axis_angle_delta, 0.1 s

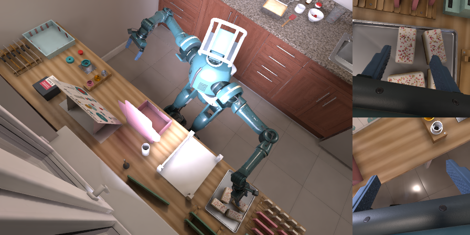R 373 -397 272, 56 1 -83, 1 -100 0, 110. L 298 729 130, -10 54 -83, 98 18 -1, 66. Base. Camera 816 514 1357, -35 -30 -89, -82 56 14

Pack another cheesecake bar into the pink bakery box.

right position: 0.0 0.0 0.0; rotation: -0.36 0.90 -0.22 0.1
left position: -0.9 3.0 0.0; rotation: 0.12 0.03 0.99 4.0
base: 0.0 0.0 0.0
